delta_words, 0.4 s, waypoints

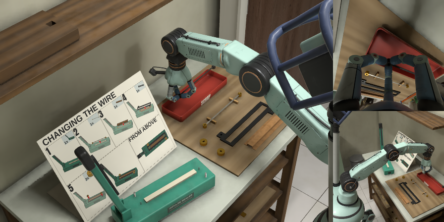R -2 1141 1342, 2 100 5, 63 -5 77, 9, tips 0 -12 131, 11 6 132, -11 6 132. Base. Camera 1214, -3 67 74, 100 4 0

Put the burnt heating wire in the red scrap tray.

R right 1 down 8 near 1 tipaway 0 close 9t500509494i484492487m517492487 B500500500
